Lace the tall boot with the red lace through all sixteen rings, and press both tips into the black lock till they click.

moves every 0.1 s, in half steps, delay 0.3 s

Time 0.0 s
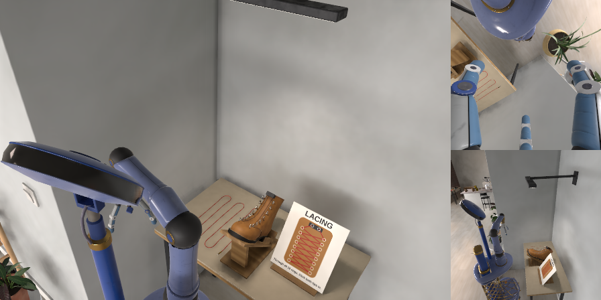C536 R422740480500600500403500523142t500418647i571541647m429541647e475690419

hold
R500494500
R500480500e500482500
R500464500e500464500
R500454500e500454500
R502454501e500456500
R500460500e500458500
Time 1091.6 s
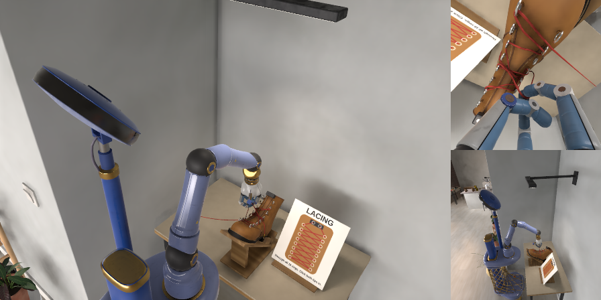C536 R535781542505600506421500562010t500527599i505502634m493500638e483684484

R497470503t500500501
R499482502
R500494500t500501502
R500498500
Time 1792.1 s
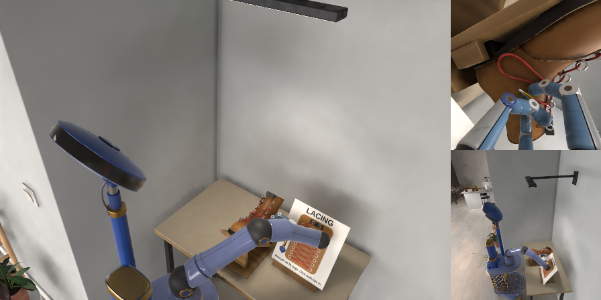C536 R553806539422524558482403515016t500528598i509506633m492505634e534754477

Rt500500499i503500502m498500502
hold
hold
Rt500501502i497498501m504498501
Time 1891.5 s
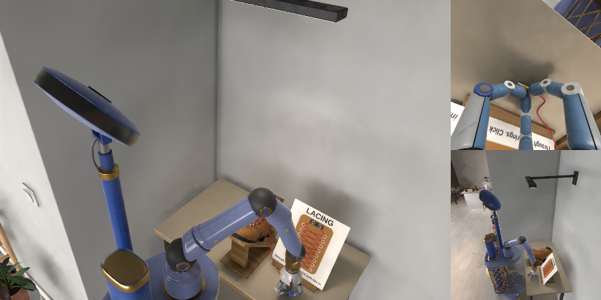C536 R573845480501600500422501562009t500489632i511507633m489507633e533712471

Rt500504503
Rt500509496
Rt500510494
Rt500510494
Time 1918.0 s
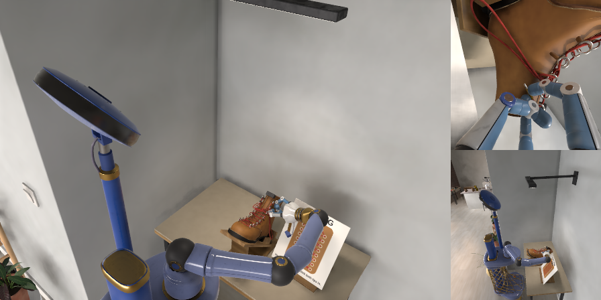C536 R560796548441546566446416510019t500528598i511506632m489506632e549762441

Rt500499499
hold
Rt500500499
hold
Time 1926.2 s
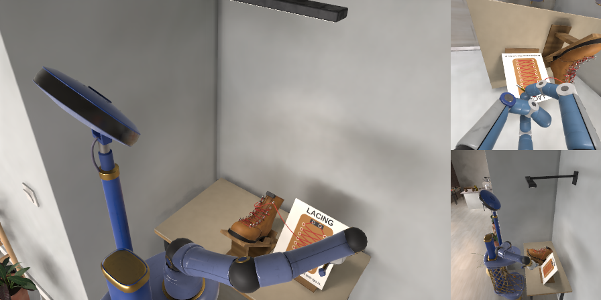C536 R590762458491587548459452578013t500527599i508503633m492503633e518720407

hold
R502500501
hold
hold
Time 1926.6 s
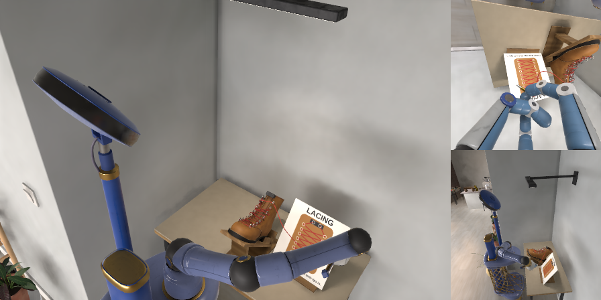C536 R590760455491587548459452578013t500527599i508503633m492503633e518720408

hold
hold
hold
hold
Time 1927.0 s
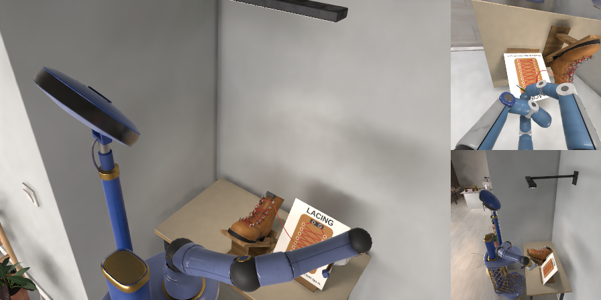C536 R590760455491587548459452578013t500527599i508503633m492503633e518720408

hold
hold
hold
hold
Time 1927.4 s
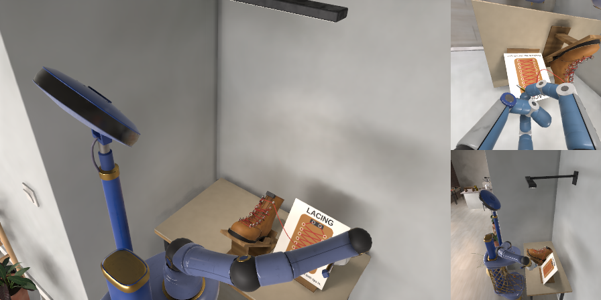C536 R590760455491587548459453578013t500527599i508503633m492503633e518720408

hold
hold
hold
hold
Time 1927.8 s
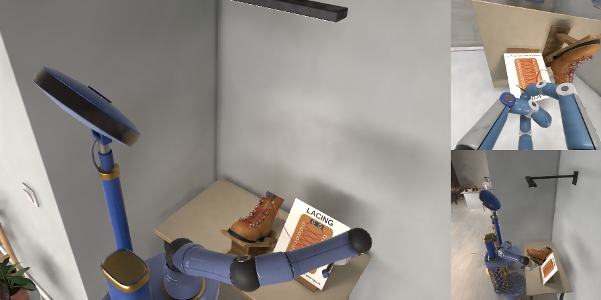C536 R590760455491587548459453578013t500527599i508503633m492503633e518720408

R489502519507498499500
R479506541516494498500
R473510556522490499500
R470512561527490499500
R469512565529490500500e495536472
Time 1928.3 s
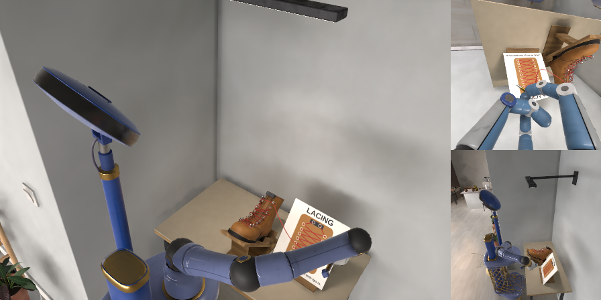C536 R589760458491585551458450576013t500527599i508503633m492503633e517721406

R466512566529490500500
R468512567529488500500
R469512565529488498500
R470512566529490498500
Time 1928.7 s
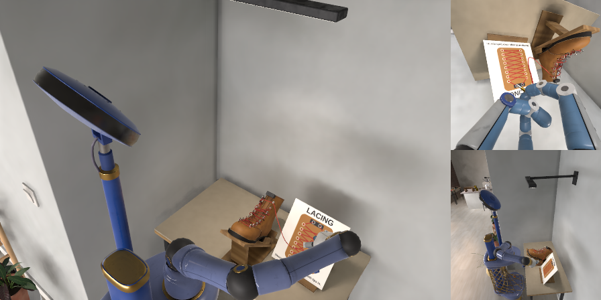C536 R583763472487575565452438562013t500527599i508503633m492503633e516727401

R468512567529490500500
R467512568529488500500
R467512568529488500500
R469510569529490500500
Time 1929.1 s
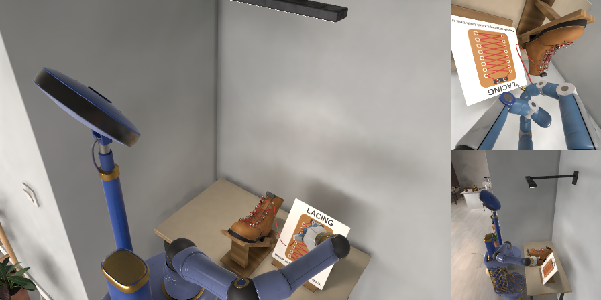C536 R576765486482561577447428544013t500527599i508503633m492503633e518736398

R469508569527490499500
R469504569522492499500
R467502568522492499500
R467500568521492498500
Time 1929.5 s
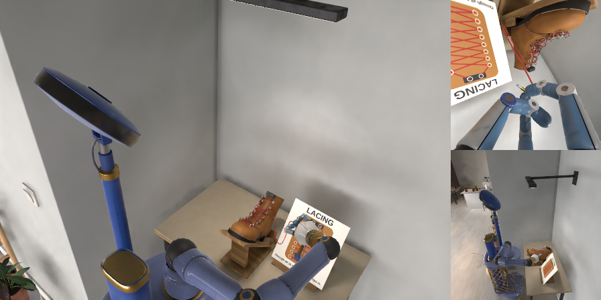C536 R570767501475544586444421525013t500527599i508503633m492503633e522747397

R470498567520492500500
R469498569520492500500
R469498569521494498500
R469498569521494498500
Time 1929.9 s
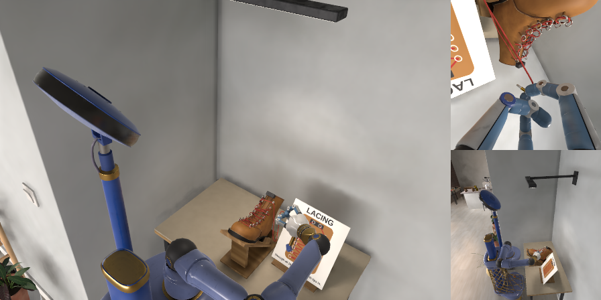C536 R562767518469529590442419507013t500527599i508503633m492503633e527755401

R470498567520492500500
R470498567520492500500
R470498567518494499500
R475500557516494498500
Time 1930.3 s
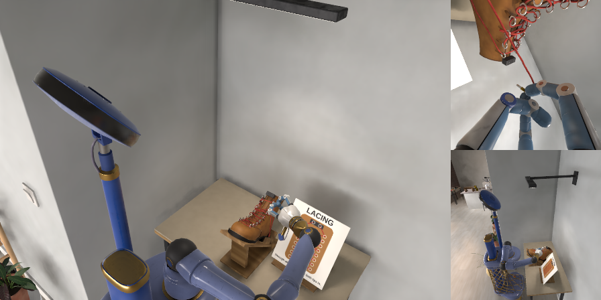C536 R556766531465518592441419493013t500527599i508503633m492503633e534764407

R481500542513496499500
R489498524
R496498509
hold
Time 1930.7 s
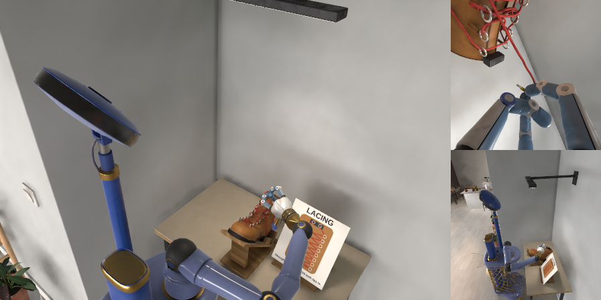C536 R550766544460507591442421480013t500527599i508503633m492503633e539773416

hold
R501500498
hold
hold
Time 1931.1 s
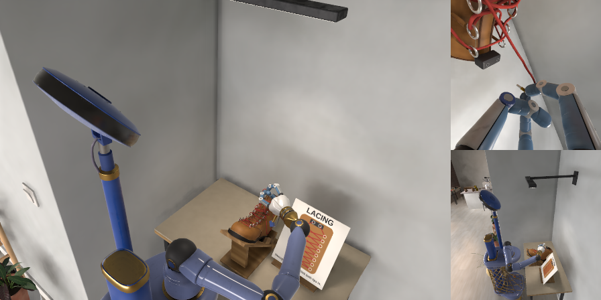C536 R549766546460505591442422478013t500527599i508503633m492503633e539773416

hold
hold
R504508506
R510516511
R513522515
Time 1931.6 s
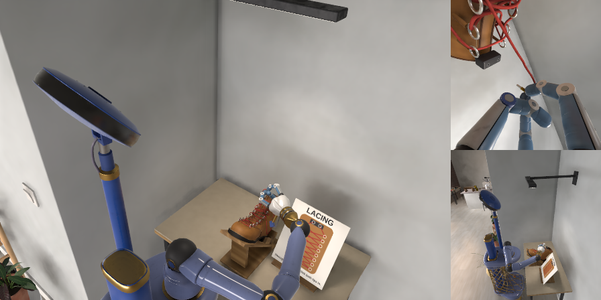C536 R550766546460505591442422479013t500527599i508503633m492503633e539773416

R511522514
R509520513
R508516510
R506510507
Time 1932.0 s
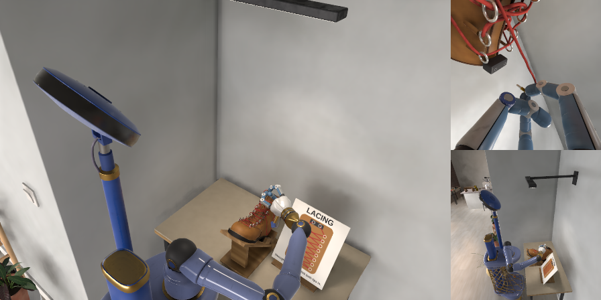C536 R552770549460505591442422478013t500527599i508503633m492503633e541776419

hold
hold
hold
R505508504502498501500
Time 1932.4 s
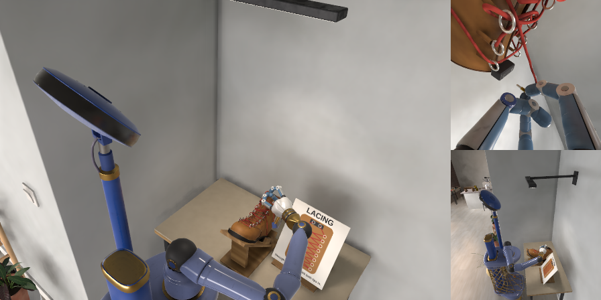C536 R553772550460505591442421478013t500527599i508503633m492503633e541777421

R509514509504496502500
R510518511505496502500
R508516510
R507512508502498501500
R504510506
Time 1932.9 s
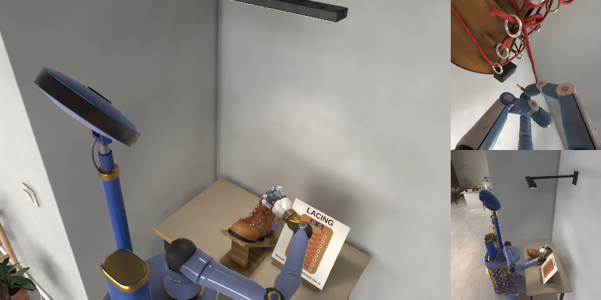C536 R554774551458503591443421476013t500527599i508503633m492503633e542780424

R503504503
hold
hold
R500500500
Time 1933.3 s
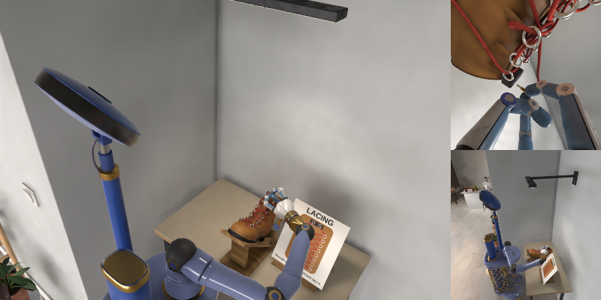C536 R556777553457501590444421474013t500527599i508503633m492503633e543782426

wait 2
R501502503
hold
R501504503
hold
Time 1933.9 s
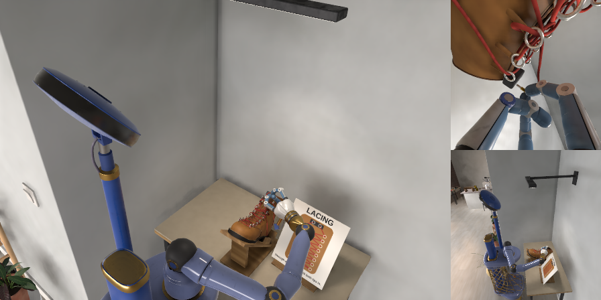C536 R556777553457501590444422474013t500527599i508503633m492503633e543782426

R502502501
R504502502
R503504503
R500500500
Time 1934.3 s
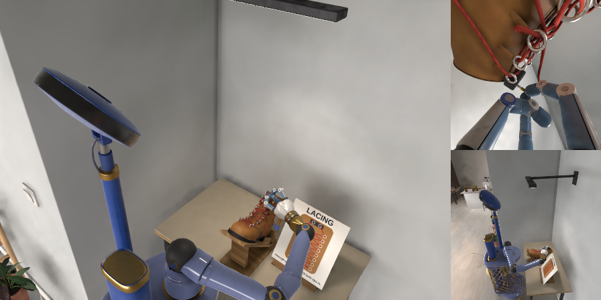C536 R556777553457501590444422474013t500527599i508504633m492504633e543782427

hold
hold
hold
hold
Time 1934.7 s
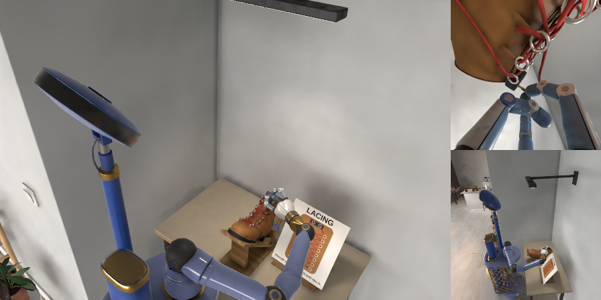C536 R556778553457501590444421474013t500527599i508504633m492503633e543782427

hold
Rt500501502
Rt500501500
Rt500500499
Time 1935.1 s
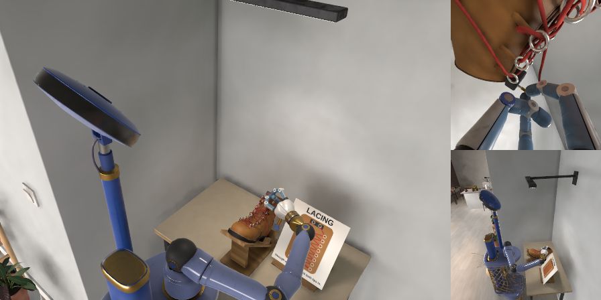C536 R556777553457501590444421474013t500527599i508504633m492503633e543782427

Rt500500499
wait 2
Rt500500501i493496499m508497499
Rt500500502i491496496m509496496
hold
Rt500501502
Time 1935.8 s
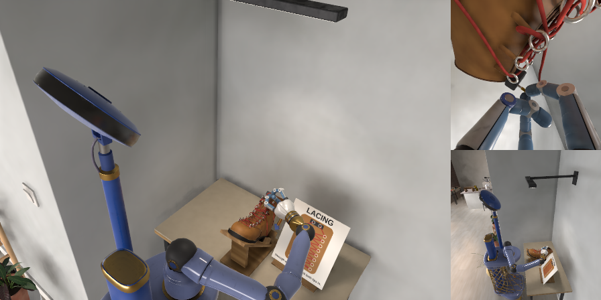C536 R556777553457501590444421474014t500528599i508504633m492503633e543782427

hold
Rt500500498
hold
hold
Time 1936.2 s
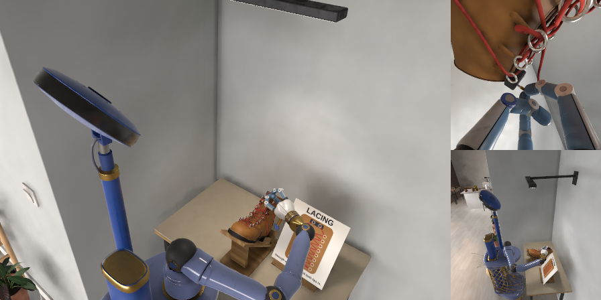C536 R556777553457501590444422474013t500528599i507502635m493502635e543782427

hold
R501502503
R503504503
R503504503
R503506503
hold
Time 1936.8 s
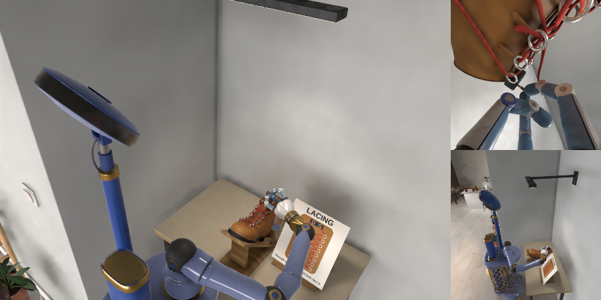C536 R556777553457501590444422474013t500528599i507503635m493502635e543783427

R503504503
hold
hold
hold
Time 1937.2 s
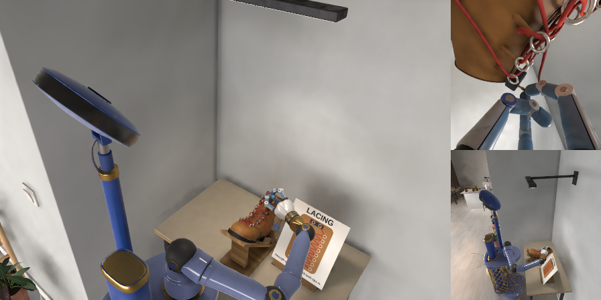C536 R556778554457501590444422474013t500528599i507504635m492503635e543783427

R503506503
R504508506
hold
Rt500500502
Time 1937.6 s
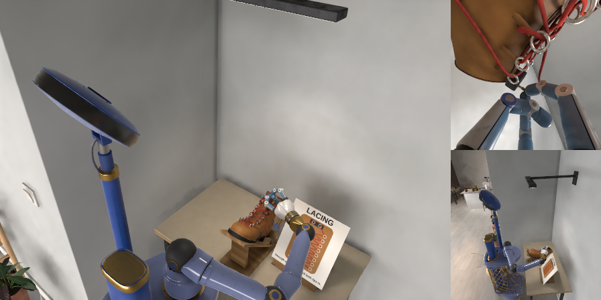C536 R556778554457501590444422474013t500528599i507504635m492503635e543783427

hold
Rt500500502
hold
Rt500500498
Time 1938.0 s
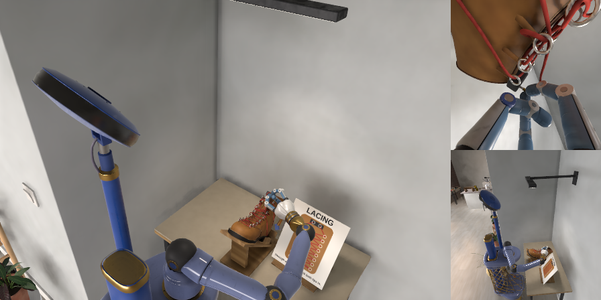C536 R557778554457501590444422474013t500528600i507505635m492503635e543783428

R502502501501500498500
R502502501502500495500
R502504501503500493500
R500504500503500493500
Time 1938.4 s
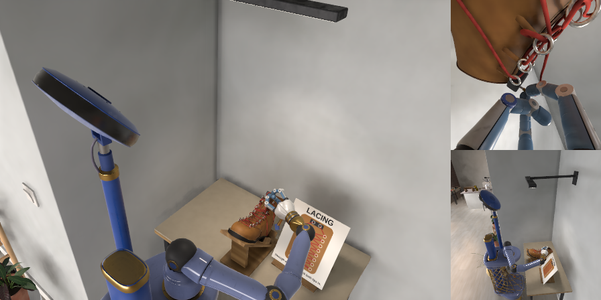C536 R557778554457501590443422474013t500528600i507505635m492503635e543783427

R501504498504500491500
R503504499504500491500
R503502499503500493500
hold
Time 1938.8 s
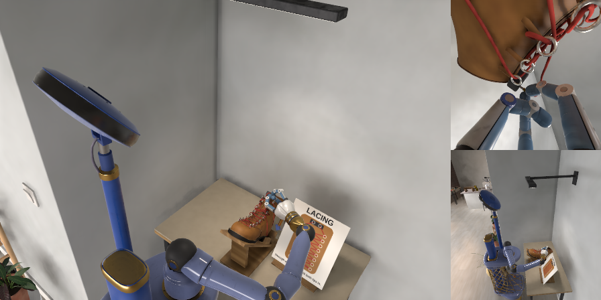C536 R557779553457501590439426472013t500528599i507504635m492502635e543784427

R502502501501500498500
hold
hold
hold
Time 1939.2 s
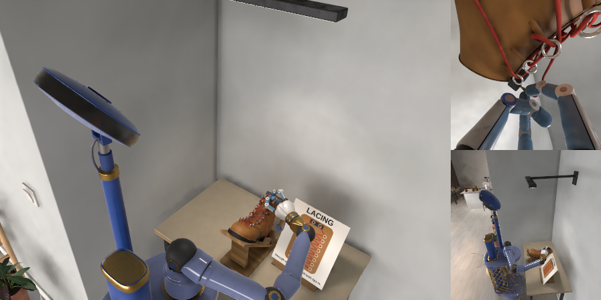C536 R557779553457501590436429471013t500528599i507504635m492502635e542785427

R502504501
R504504502
R503504503
R503504503
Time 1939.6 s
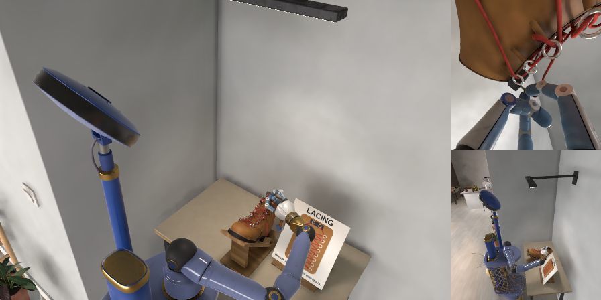C536 R557779553457501590436429470013t500528599i507504635m492502635e542785427

hold
hold
hold
R503506503
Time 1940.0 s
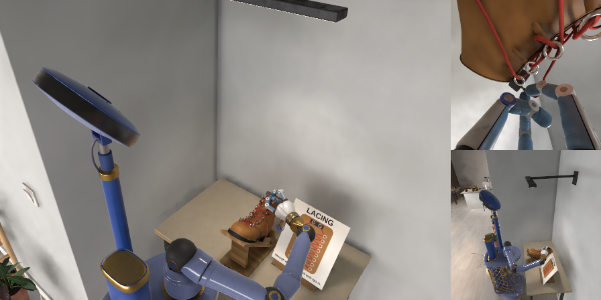C536 R557779553457501590436429470013t500528599i507504635m492503635e543785428

R504508506
hold
hold
hold
